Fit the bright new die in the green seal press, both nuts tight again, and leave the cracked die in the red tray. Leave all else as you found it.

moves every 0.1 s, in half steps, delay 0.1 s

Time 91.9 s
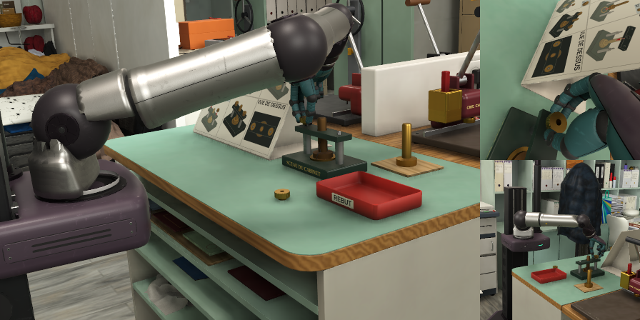C515 R532568577501600498455502589022t518528624i524565625m506565625r490542556l478541551e517521472

R498496499503394504500
R498496499501436503500
hold
Rt496525491l500501500
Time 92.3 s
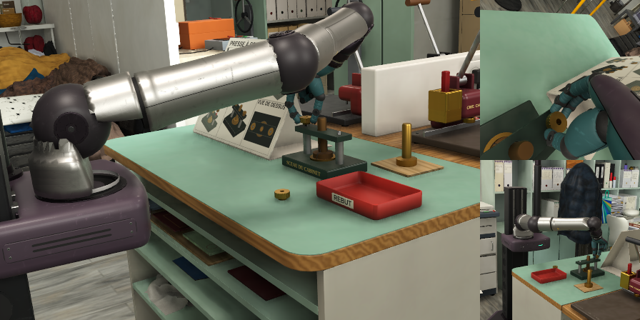C515 R532568577500600500412500548021t518529624i524565625m506565625r490543556l478541551e516526490

hold
hold
R497494501500508500500t497519494i498491497m500490496e503504499
R497492501500522500500t499507498i499497499m500496499e507502481
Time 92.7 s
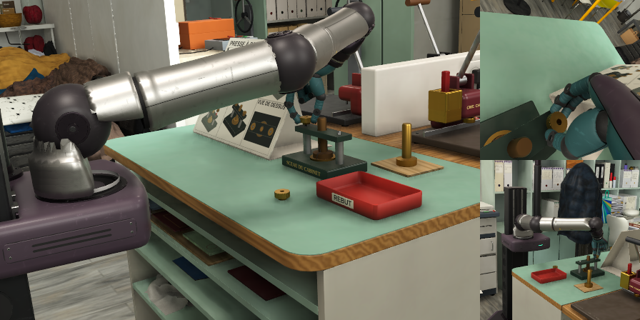C515 R532568577500600500410500544021t517529624i524565625m506565625r490543556l478542551e515527492

R500492500500558500500t500499500i500501500m500501500e515494434
R500492500500596500500t500498500i500503500m500503500e518482391
R499492497500626500500t500497500i500504500m500504500e512464361
R497496496502640501500
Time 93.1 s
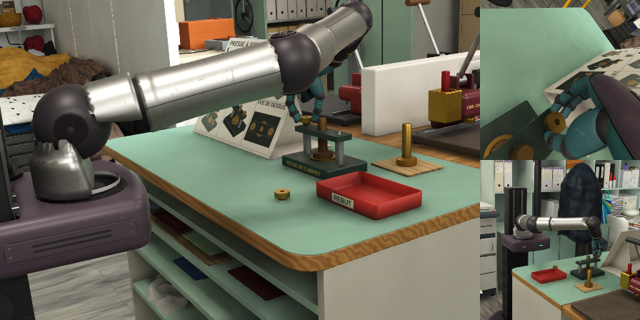C515 R532567577501600499422501563026t517526624i524567625m506567625r490543556l478542551e517526485

R495496496504642502500
R495498497504640502500r500499502l501498502
R495500497504636502500t499499500r500498506l500499503e439348461
R495502497504630500500r500498504l500499504
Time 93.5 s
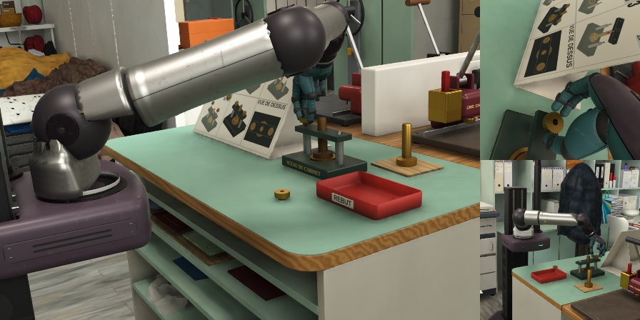C515 R532566577501600498484502599031t517524624i524570625m506570626r490543556l478542551e515513466

R497502496503626499500t499500500l500499503e400332544
R497500496503622499500t499500500r500500502l501498504
R499498497503624499500e387372598
R501494498504630497500r500500502l501499503
